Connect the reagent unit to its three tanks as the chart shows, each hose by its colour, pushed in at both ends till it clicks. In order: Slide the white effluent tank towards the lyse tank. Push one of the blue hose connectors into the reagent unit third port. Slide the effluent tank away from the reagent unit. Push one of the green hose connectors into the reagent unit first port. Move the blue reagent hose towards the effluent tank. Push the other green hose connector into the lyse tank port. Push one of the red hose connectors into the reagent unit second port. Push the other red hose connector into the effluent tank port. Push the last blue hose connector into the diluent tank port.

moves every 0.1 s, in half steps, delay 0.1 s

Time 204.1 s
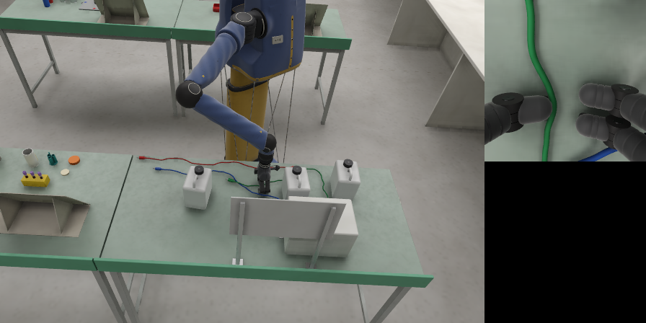C547 R543895575499600500517500401026t500475659i515523660m485523660e454750587

Rt500497501i500501500
hold
Rt500499500
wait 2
Rt500501500
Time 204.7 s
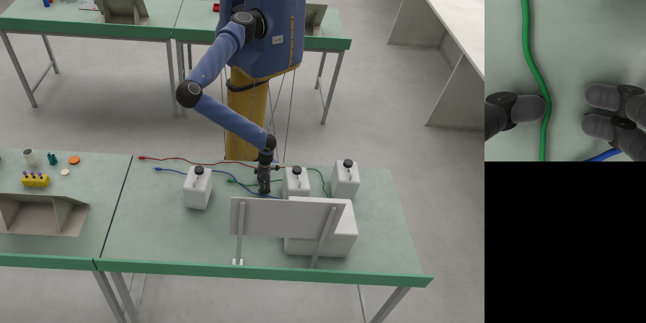C547 R543895576499600500517500401031t500472659i515526660m485526660e454750587

hold
R499494504
R499474504t500501500
R493452503
R472432507500504502500
R446428516501508504500e444470528
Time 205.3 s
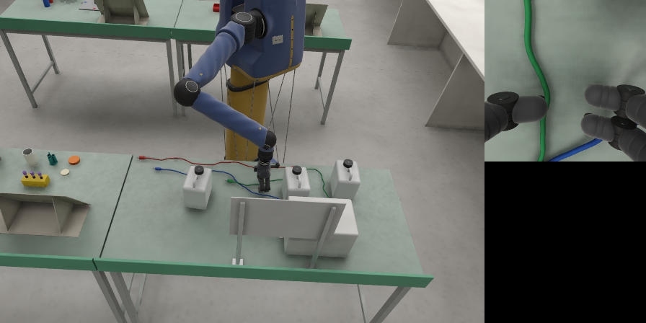C547 R542889576500600499517499401031t500473659i515526660m485526660e451748588

R416440520503514507500e429468537
R393462526502516509500
R380476529502518511500
R380482527502518511500
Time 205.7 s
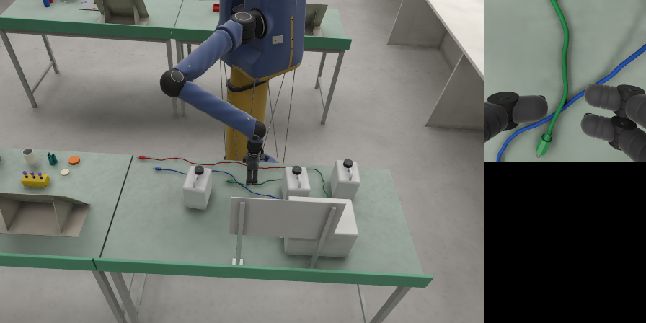C547 R520878580495600501505501400030t500473659i515526660m485526660e432742599

R393488524502516511500
R410494523500510508500
R431498517501506504500
R451502513
